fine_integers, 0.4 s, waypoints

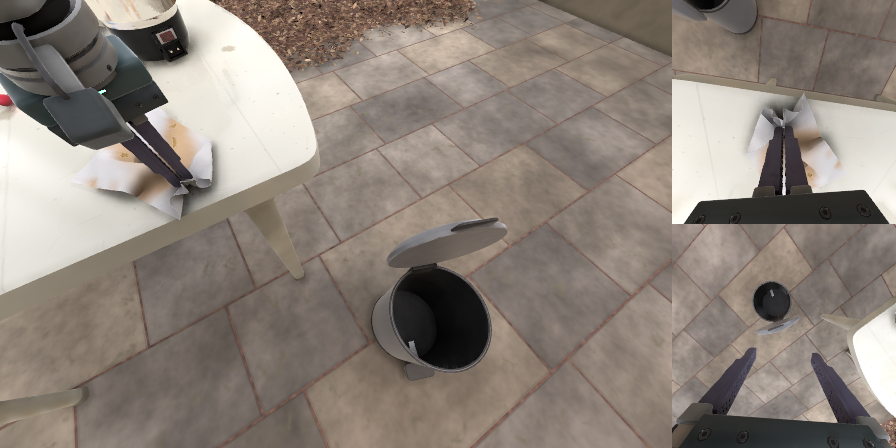R 374 -149 1035, 0 0 -100, 0 100 0, 80. L 294 262 798, 8 12 -99, -86 51 -1, 3. Camera 162 16 1025, 45 12 -89, 25 -97 0
37434,-14891,103505,0,31410,2,8000,29394,26217,79831,-14876,26227,960,259

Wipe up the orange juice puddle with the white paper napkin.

37384,-14892,103485,0,31415,2,8000,28262,26635,79732,-14897,26252,981,55
